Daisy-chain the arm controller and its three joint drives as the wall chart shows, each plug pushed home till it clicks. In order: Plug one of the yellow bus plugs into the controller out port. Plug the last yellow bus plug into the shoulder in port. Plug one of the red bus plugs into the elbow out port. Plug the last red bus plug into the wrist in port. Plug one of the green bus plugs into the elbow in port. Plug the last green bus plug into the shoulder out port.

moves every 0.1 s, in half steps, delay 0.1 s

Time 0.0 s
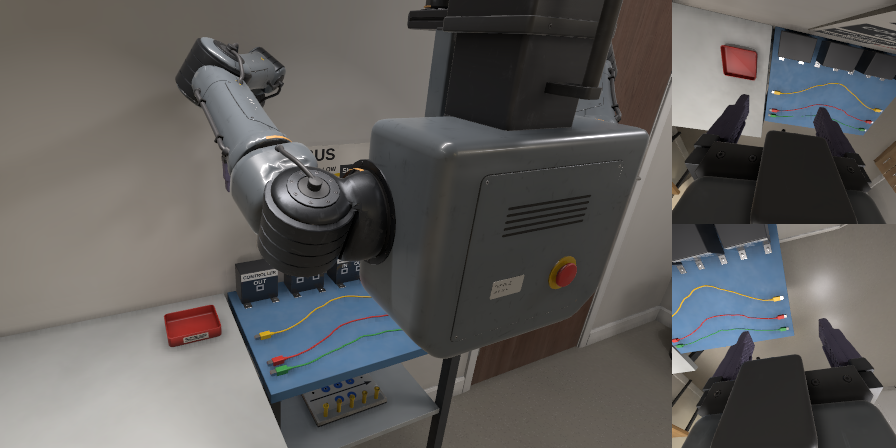C523 R583599540500600500590500543094e630504487 L449587505500600500590500543094e450514432

hold
R500496500 L500496500
R500482500e500484500 L500484500e500484500
R500466500e500466500 L500466500e500466500
R499454502e500456500 L501454502e502456499
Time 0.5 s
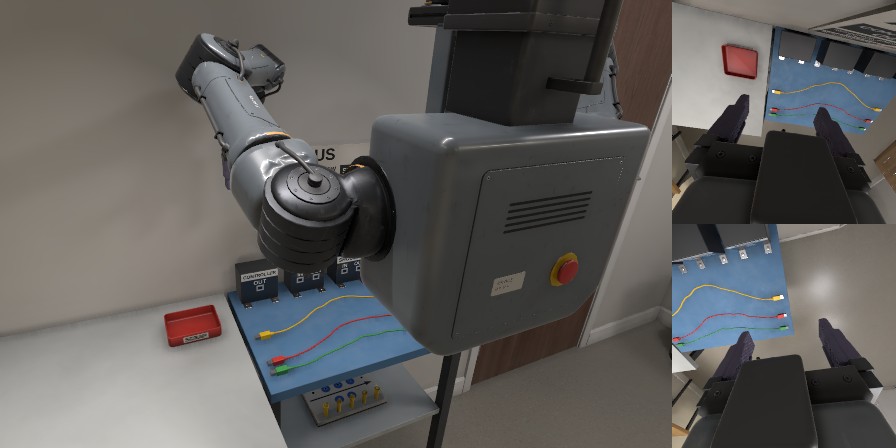C523 R583596540500600500590500543094e630502487 L449584505500600500590500543094e451512432

R500452500e499454498 L500450500e502456501
R500454500e499456498 L500454500e502456499
R500458500e500458500 L500458500e500458500
R500458500e500458500 L500460500e500460500
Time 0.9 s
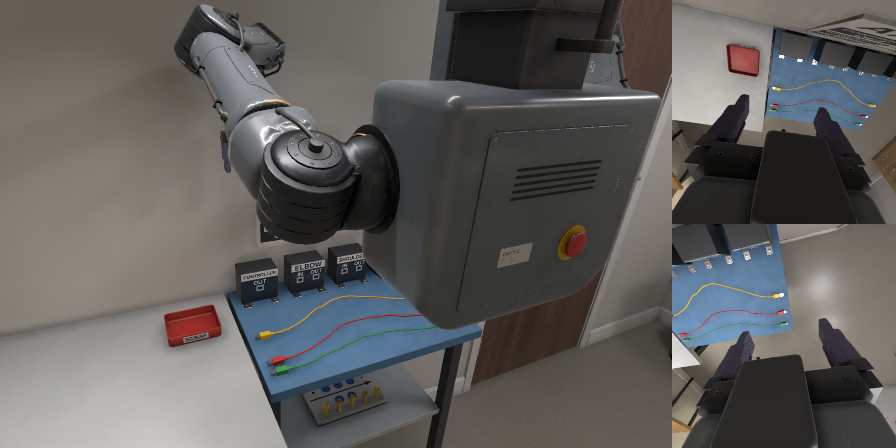C523 R583586540500600500590500543094e630492487 L449573505500600500590500543094e451502432

R500458500e500458500 L500458500e500458500
R500462500e500460500 L500462500e500460500
R500472500e501466504 L500472500e496466499
Re501482504 L500488500e496480499
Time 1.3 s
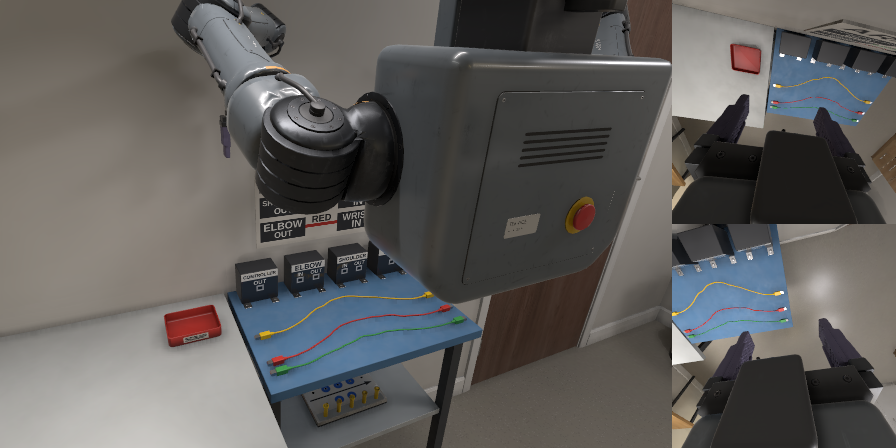C523 R583577541500600500590500543094e630483487 L449564505500600500590500543094e451493432

hold
hold
hold
hold
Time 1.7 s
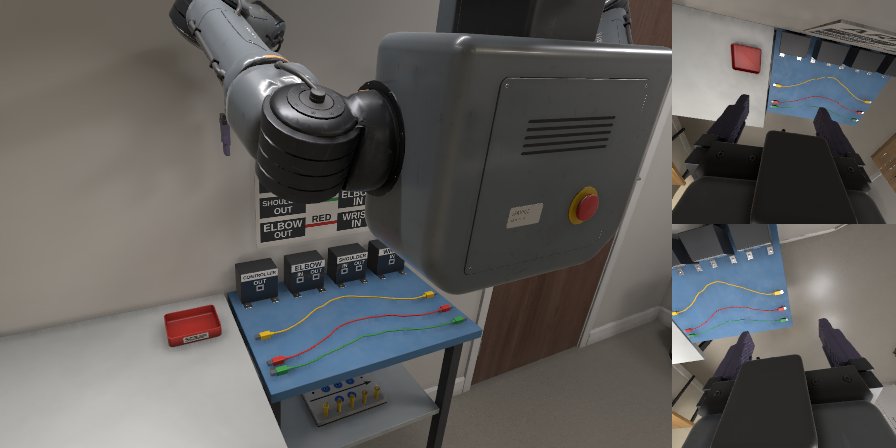C523 R583576540500600500590500543094e630481487 L449564505500600500590500543094e450491432

R505510495505496509460 L500508500503502497460
R509526487511494518460 L499520498507504496460
R512542476516494529460 L501532498510506493460e459502472
R510550470523494539460 L501538498514508492500
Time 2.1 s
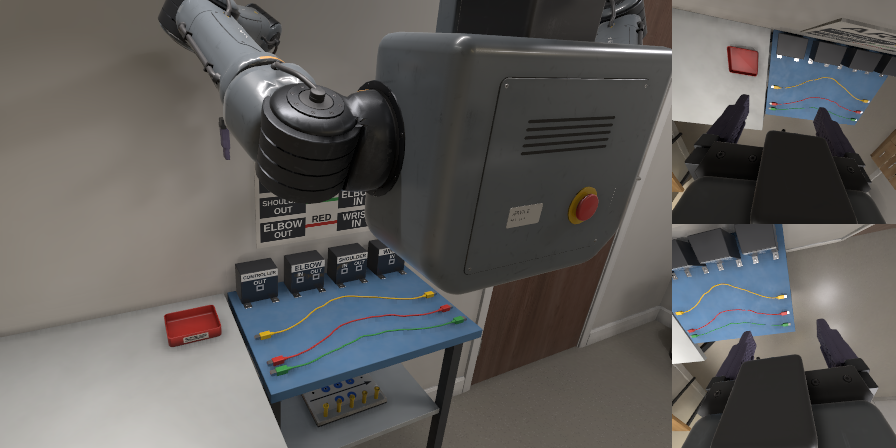C523 R584579539493600504589504546089e638484486 L449566505502600503591497542094e447491430

R508552469526500541462 L501544498519508493460
R504552470523506539500e619610434 L501548496523506492470
R501550473521510538500e600626428 L501544498525506493500
R497546474518516534500 L501544496526504495500
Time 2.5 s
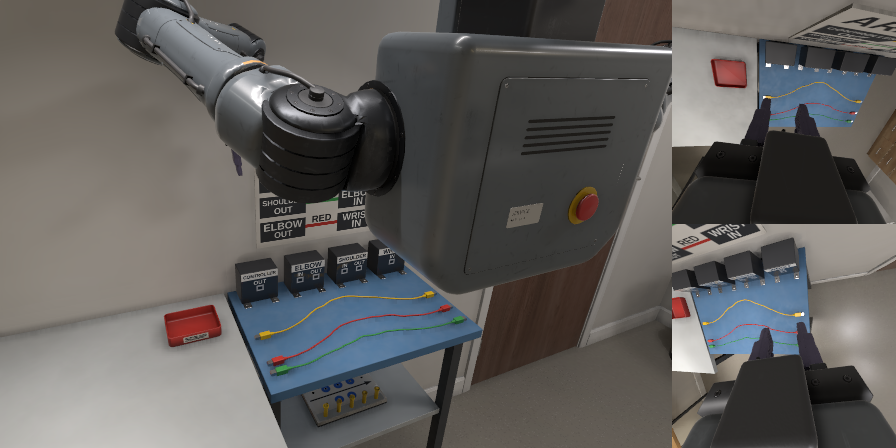C523 R586592532462590524585523548036e665504474 L449577505509598518593485535036e434496421

R495544476517520531500e560656417 L501544496528502496500
R490548478515522531500e538670406 L501546496531498498500
R485564475515532533500 L502556491535494500500
R482574474514544534500 L501562487542490503500
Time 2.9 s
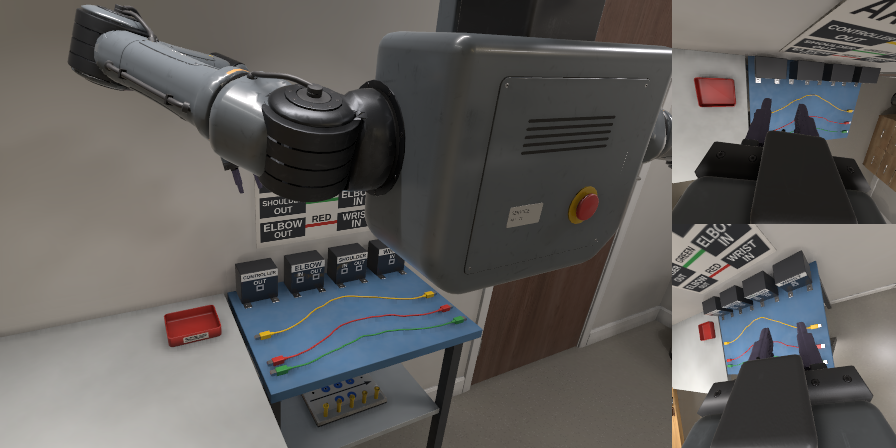C523 R584602527447574542584539538036e679537455 L449587504510591539592477531036e422504409

R484580471507552525500 L500564484545484506500
R483582476500556516500 L499562482544478508500
R480582481494560510500 L498558478539472512500
R479586477484562502500 L496556472535464513500
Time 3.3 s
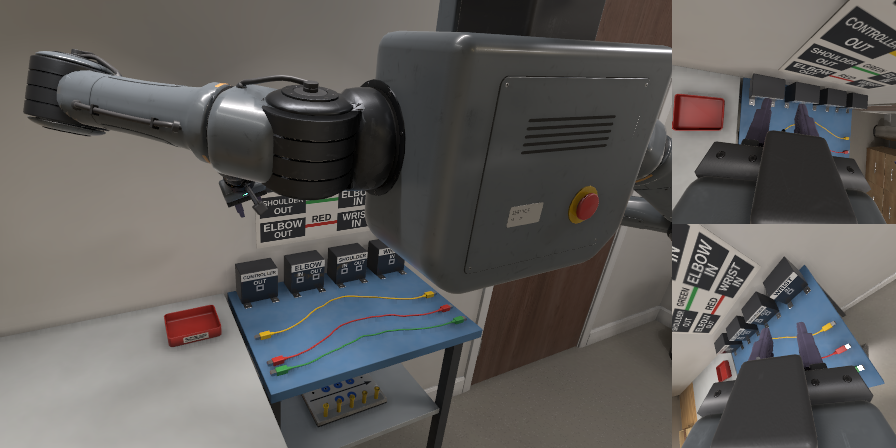C523 R580620522457564564585552505036e675567434 L449601500498574567589471535036e413518395

R478588475472562495500 L493556469530456517500
R477588471460562492500 L492556463522450519500e515558531
R477586469450562491500 L495552460517446518500
R474580468444558493500 L498548457513446515500
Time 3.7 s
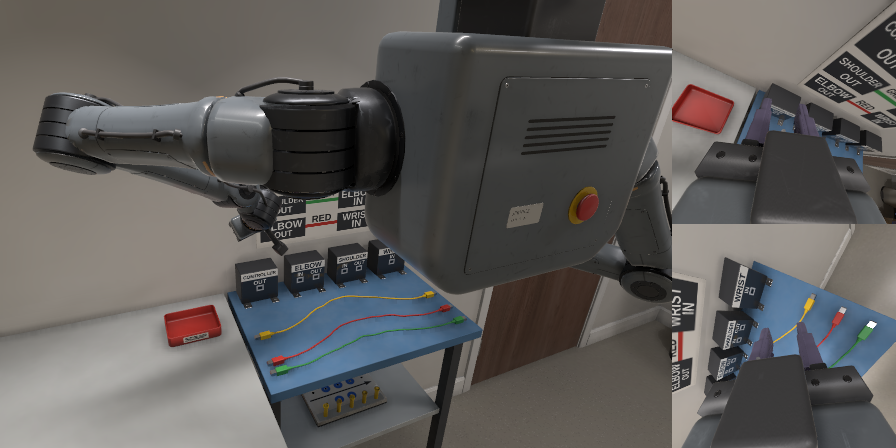C523 R574639515490580559577544454036e654591427 L448613493465558574577472558036e413531396

R474570466446546499500 L498546457505452509500
R474560466449538502500 L498546457499456502500
R479550470454530505500 L498548457492458494500
R481540478460524507500 L499550459490460486500
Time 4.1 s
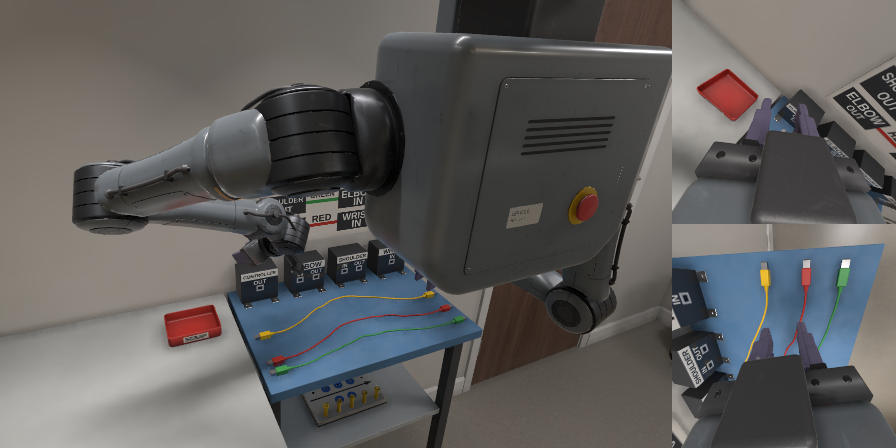C523 R568654508504597523555517418036e621606422 L447623483438555557552474581036e420555397

R484532480469518507500 L500552454486462479500
R488520487479512506500 L501554452484462473500e563602435
R496510493487508504500 L502558449485460467500e575596435
R499504496 L502558449483460463500e591592439
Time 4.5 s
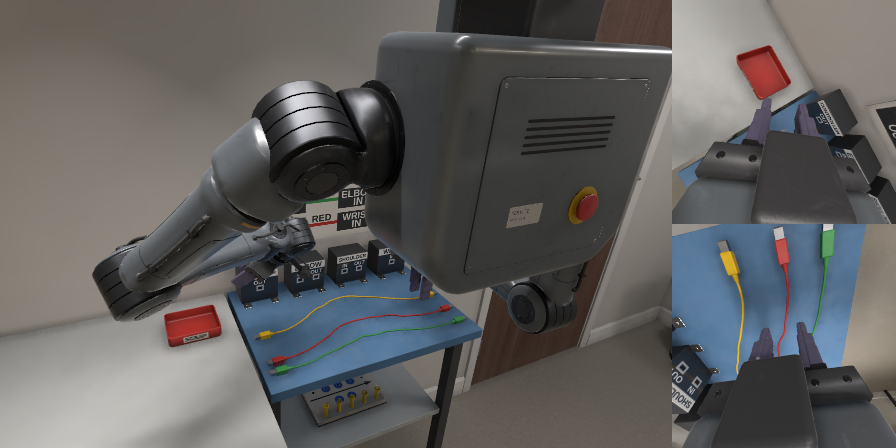C523 R565660504500600501544501410036e603608421 L447635473437571530521478595036e432581382

R500502500 L504558447484460457500e606586441
L503558445487462454500e618574448
L504554449491466455500e622560462
R500500500 L504548453496468455500e618544475
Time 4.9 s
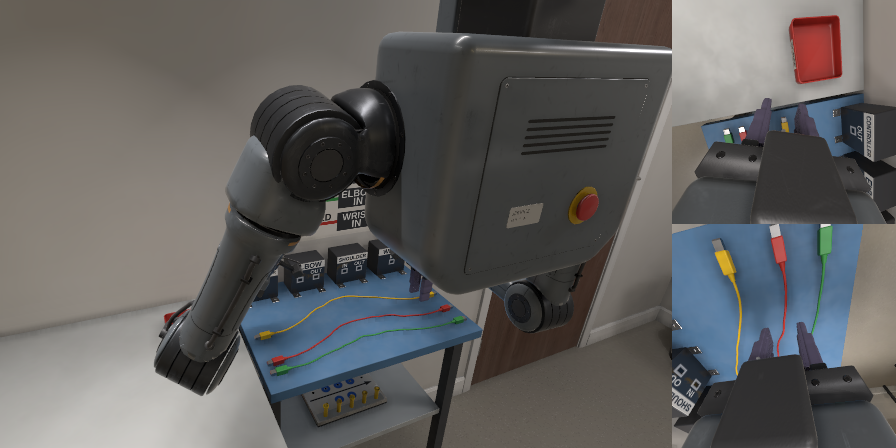C523 R565660504500600500544500410036e601608421 L448648461460592505486489598036e456600369

L503542460499472461500
L503536466501476466500
L503528472503480472500
L502520479504484478500
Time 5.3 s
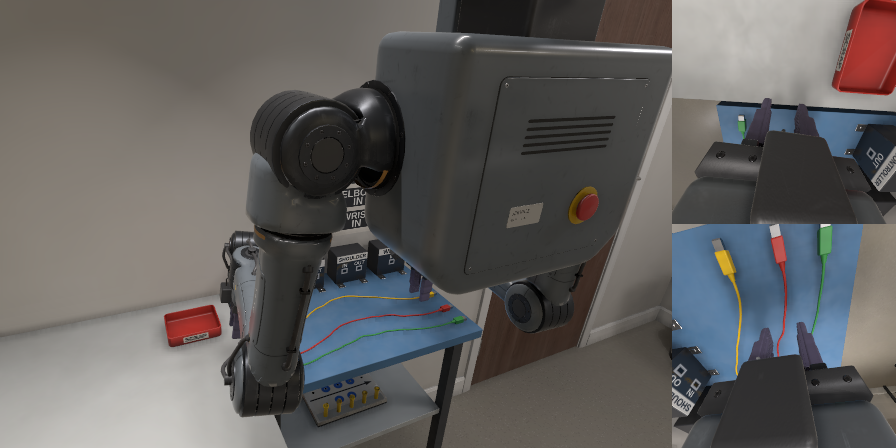C523 R565660504500600500544500410036e601608421 L449657452489599498464498593036e480607366

L502514485502490485500
L502508491502494491500
L501504496501496496500
L499504498
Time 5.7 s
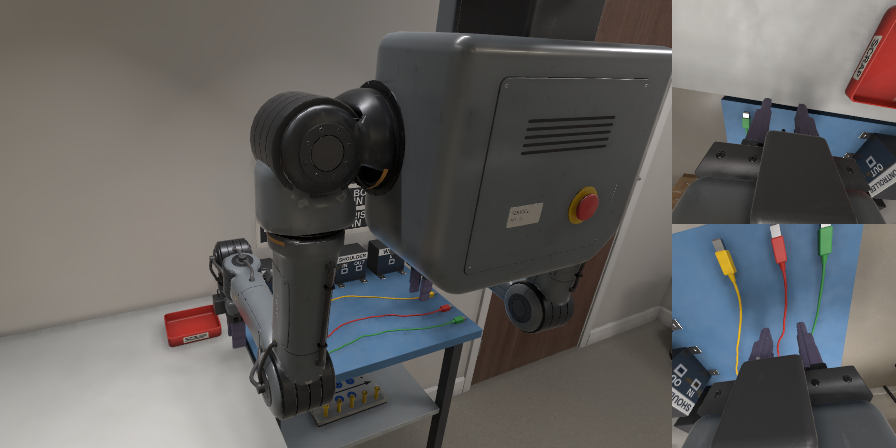C523 R565660504500600500544500410036e601608421 L449660448500600500457500590036e490608368

hold
hold
hold
B501499500
B505492500
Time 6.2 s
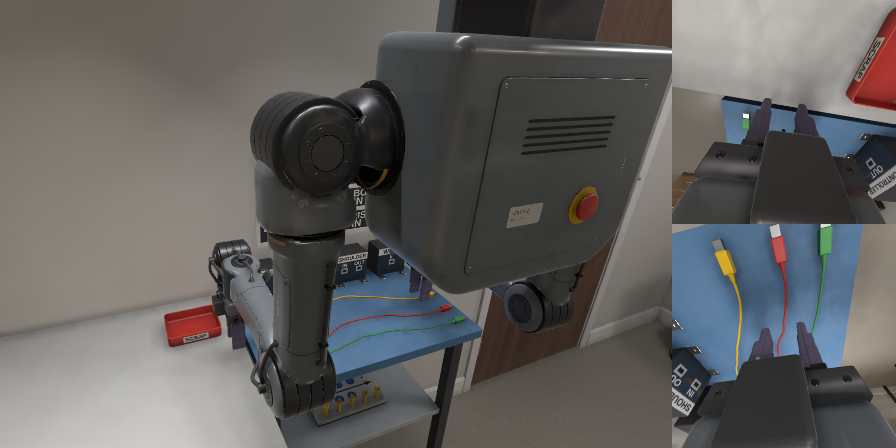C523 R565660504500600500544500410036e601608421 L449660448500600499457500590036e491608368

B514481500
B523469500
B528461499
B529460499
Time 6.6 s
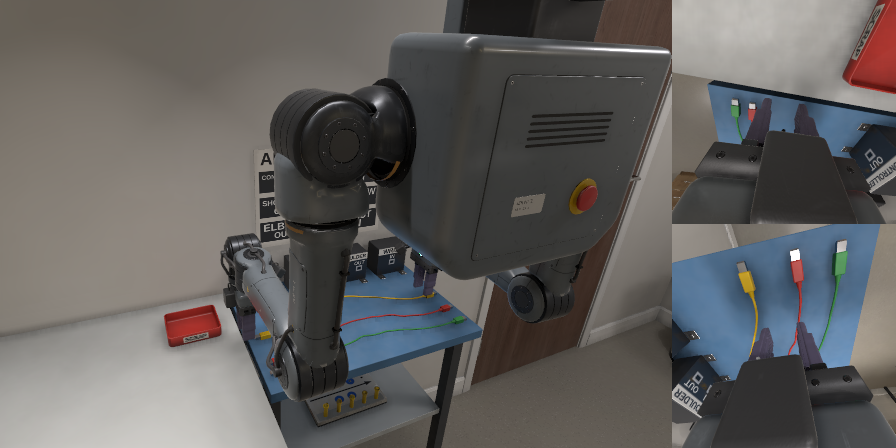C523 R569660512500600500544500410036e606608430 L453660456500600499457500590036e495608376

B525465500
B517476500
B508490500
hold
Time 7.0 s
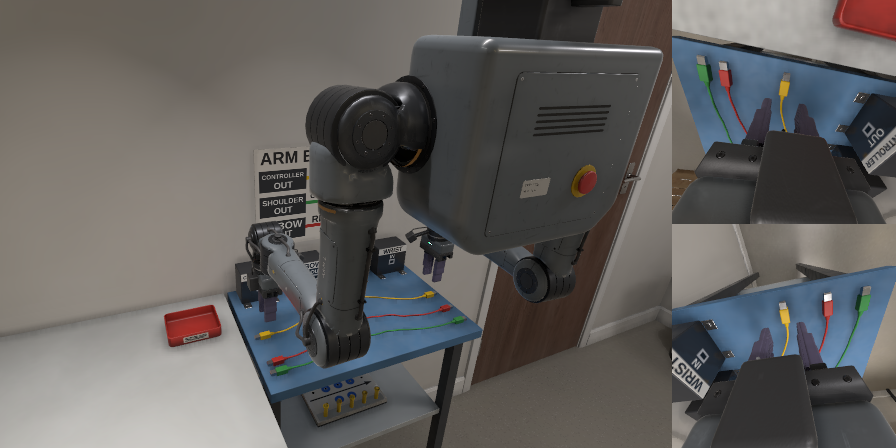C523 R579660530500600500544500410036e615608446 L463660474500600500457500590036e504608393

hold
hold
hold
hold
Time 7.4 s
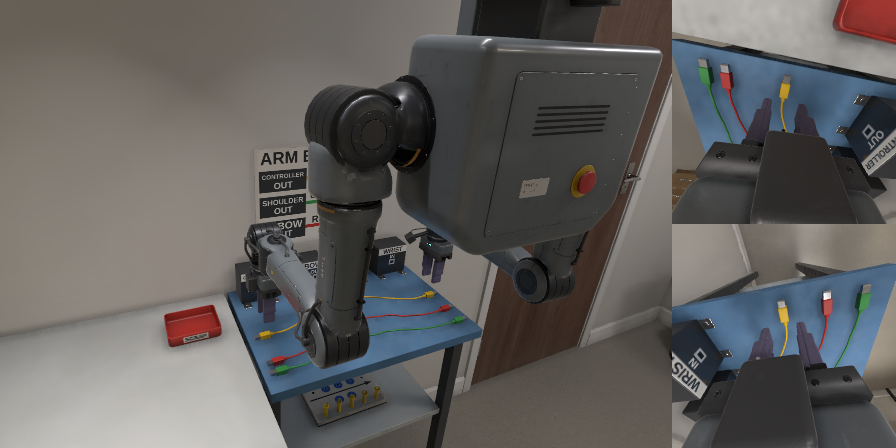C523 R579660529500600500544500410036e615608446 L463660474500600499457500590036e504608393

hold
R500524500 L500524500
R502548501 L500548500
R502554499 L502554499
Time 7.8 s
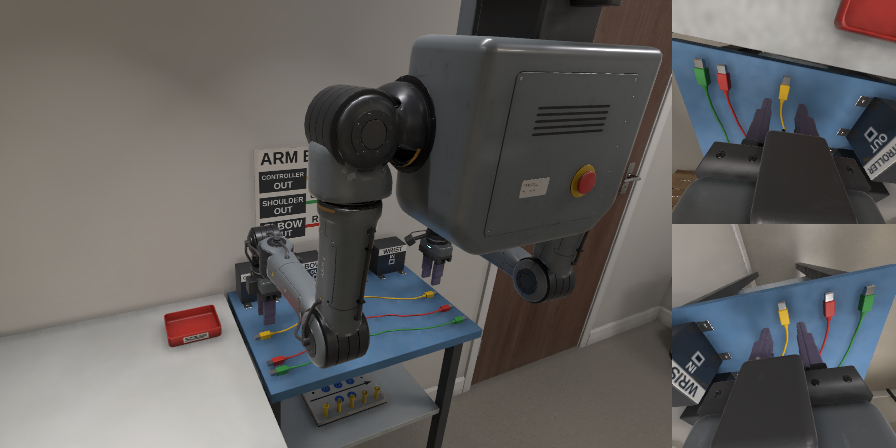C523 R579664529500600500544500410036e615608446 L463664474500600499457500590036e504608393

R500552500 L500552500
R501546502 L500544500
R501536502 L500536500
R500518500 L500520500
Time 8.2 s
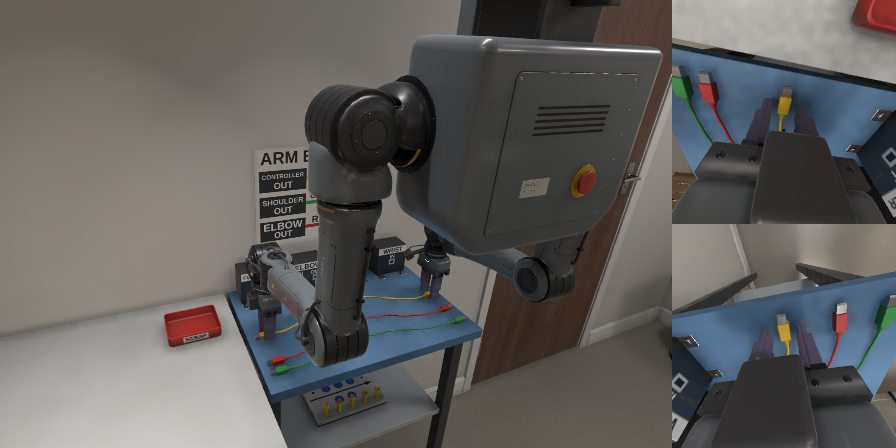C523 R579675529500600500544500410036e615608447 L463675474500600499457501590036e504608394

hold
R500500500
R500500500500500500464 L500500500502500499464
hold
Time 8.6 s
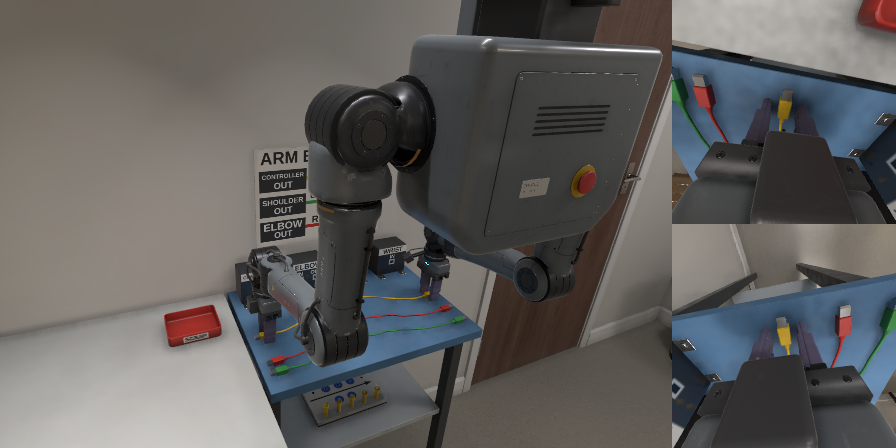C523 R579676529500600500544500410036e615608448 L463676474500600500457500590036e504608394

R500500500 L500500500500500500500
hold
hold
hold
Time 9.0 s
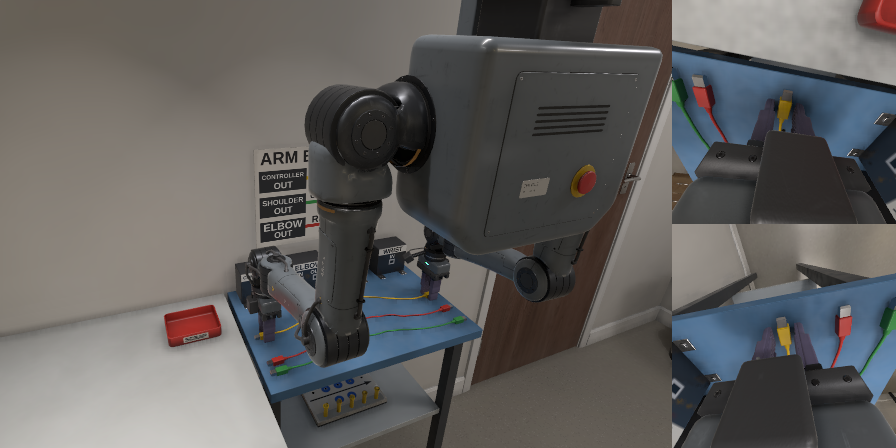C523 R579676529500600500544500410022e615608448 L463676474500600500457500590020e504608394

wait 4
R500500500500500500514
R500500500500500500507
hold
hold
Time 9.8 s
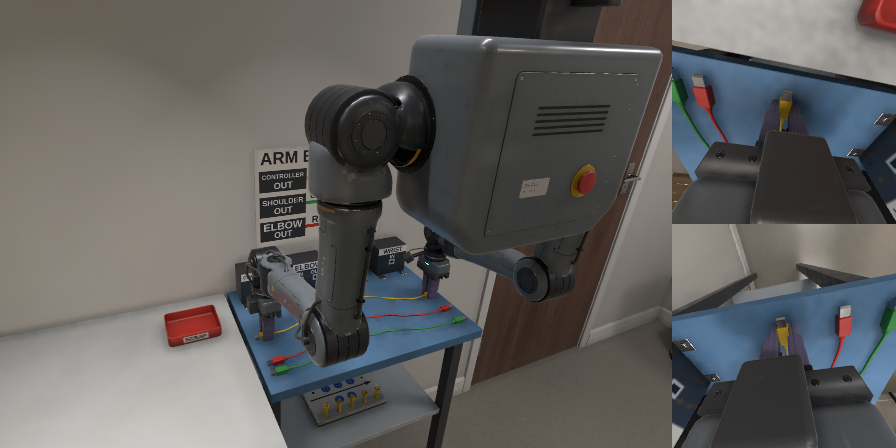C523 R579676529500600500544500410015e615608448 L463676474500600500457500590015e504608394

hold
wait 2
R498500499
R495500497500500500478
hold
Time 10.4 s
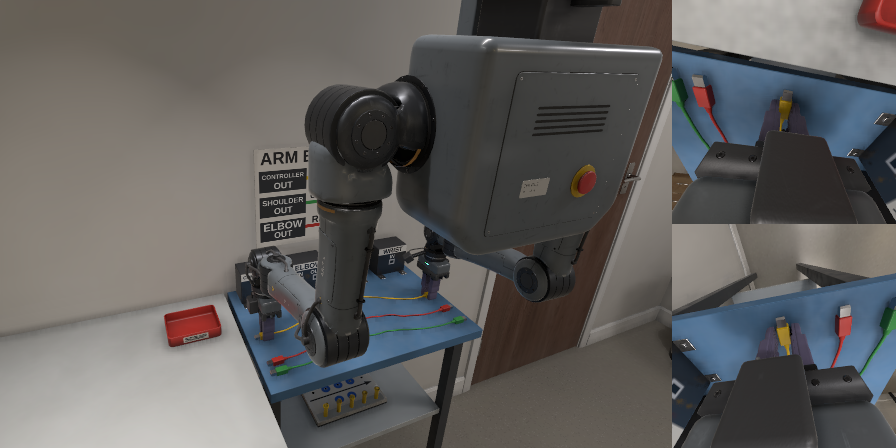C523 R579676529500600500544500410022e615608448 L463676474500600500457500590015e504608394

hold
hold
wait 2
R488480501500494500500 L500480506500508500500
R473458501500486500500 L498458515500516500500
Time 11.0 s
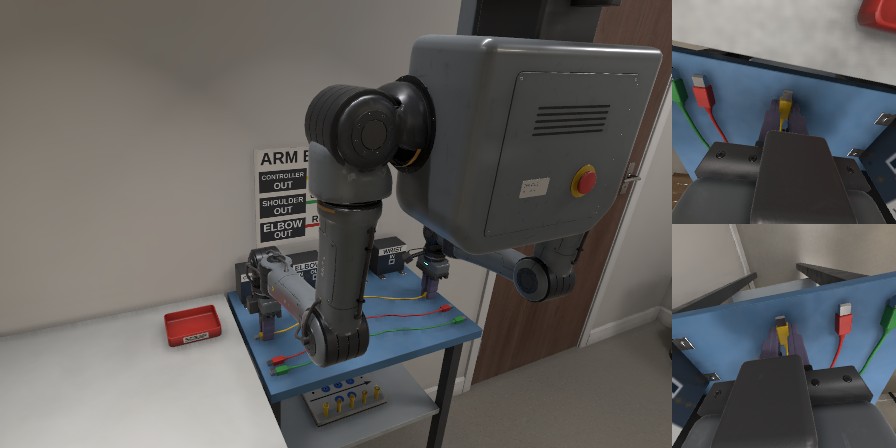C523 R578676529500600500544500410015e615608448 L463676474500600500457500590015e504608394

R449444502500480500500 L495446528500526500500
R435446499500476500500 L496450537500538500500
R443464497500464500500 L496466530500546500500
R457484495500450500500 L499484519500552500500
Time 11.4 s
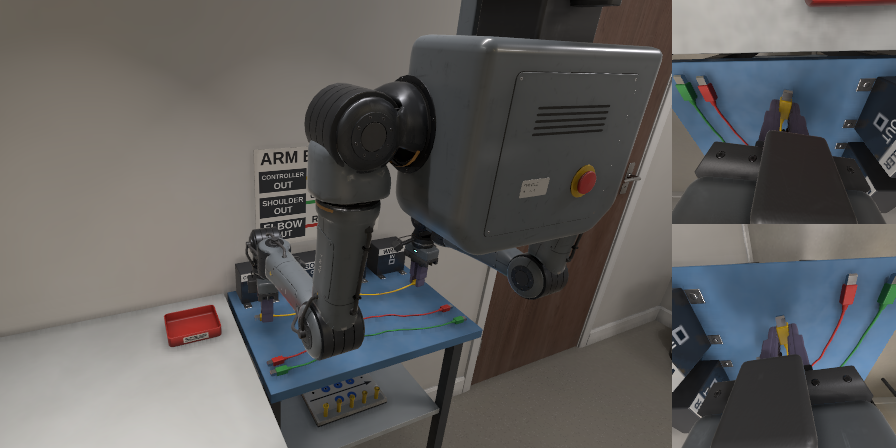C523 R567664529500600500559500419015e613608450 L462665480499600500480499598015e502608398

R455496494500444500500 L502494514499554498500
R444500493500442500500 L499496517500554500500
R436498493500442500500 L497496519500554500500
R433498492500444500500 L499498517500554500500
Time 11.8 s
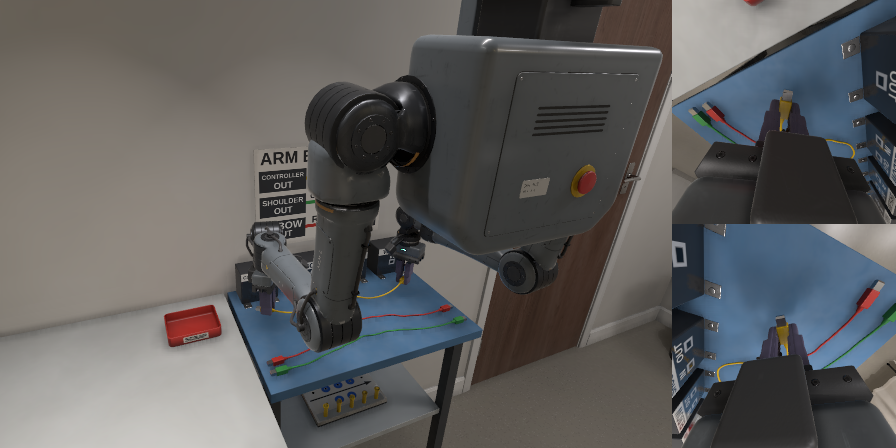C523 R556663528500600501587500452015e609607454 L462663484500600500522500598015e501607402

R431498492501444502500 L499498519500554500500
R431498492501442502500 L500498521500554500500
R431498492500442500500 L498498521500554500500
R433498492500444500500 L499498519499554498500
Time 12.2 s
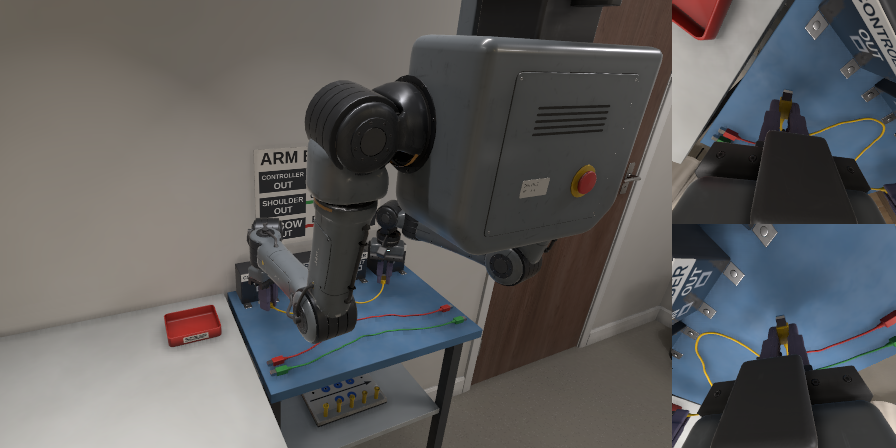C523 R540663526500600501600500494015e603606460 L462663488500600500560500580015e499607406

R435498491500444500500 L499498517500554500500
R438500493500446500500 L499500517500552500500
R448504500500458500500 L494504524500540500500
R460506511501472502500 L491508534500524500500
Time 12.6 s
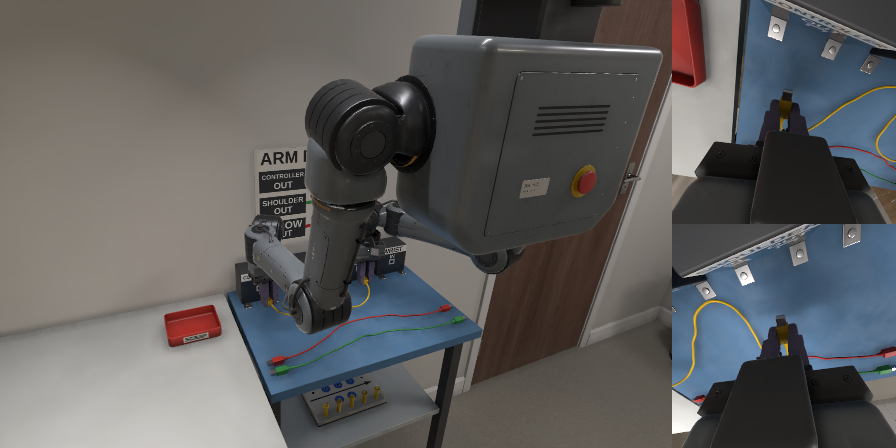C523 R526663525500600501594500535015e595602467 L461663492500600500586500550015e497605411

R468512526501486502500 L486514539500512500500
R473518537e475472551 L482516540
R479514537 L483512536
R486506533 L486506531
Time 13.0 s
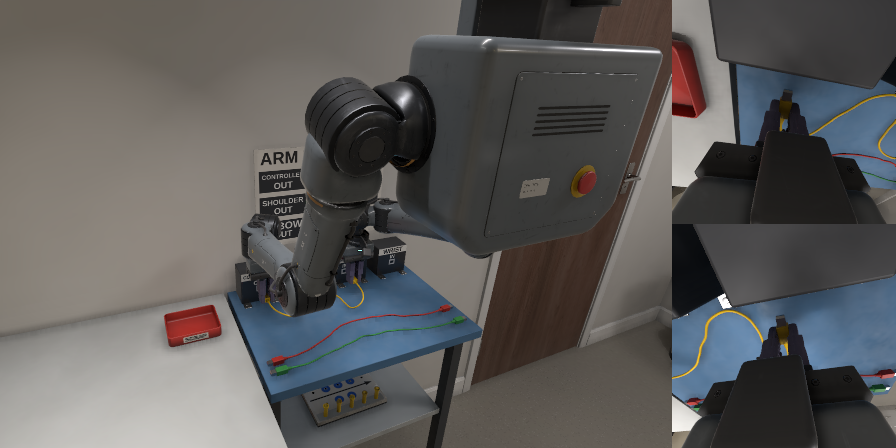C523 R520666530500600501590500543015e589597476 L459666500500600500590500543015e490602418

R492502517 L492502517
hold
R500500500
hold
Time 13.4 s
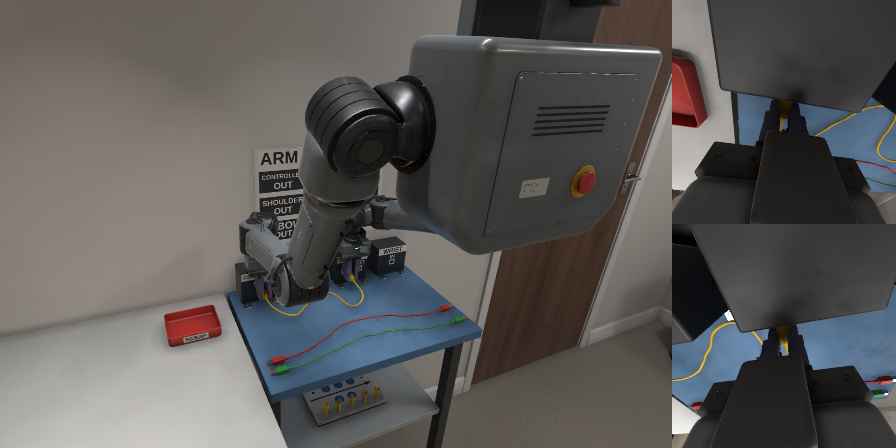C523 R518667534499600501590500543015e587594480 L457666504500600500590500543015e487600422

hold
R497500505 L498500507
R494500510 L496500509
R493498512 L495498512
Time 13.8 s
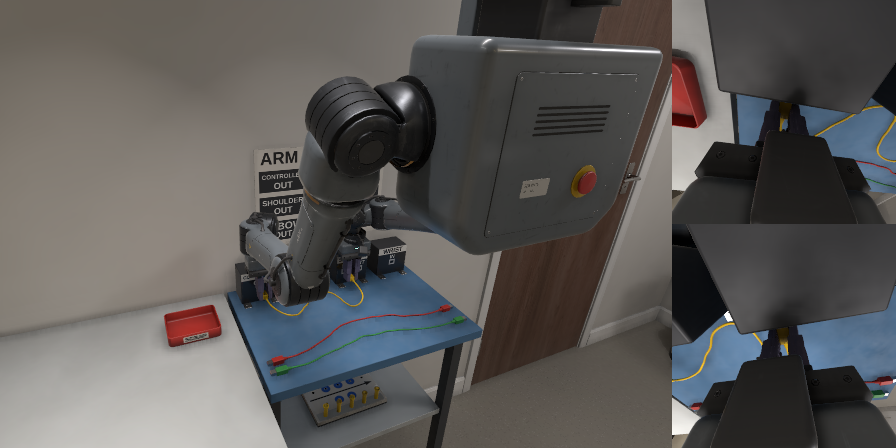C523 R518667535499600501590500543015e587594480 L457667505500600500590500543015e487600422

R494498510 L496498509
R496500507 L496500509
R496500509 L494500510e487490512
R495500512 L494500510
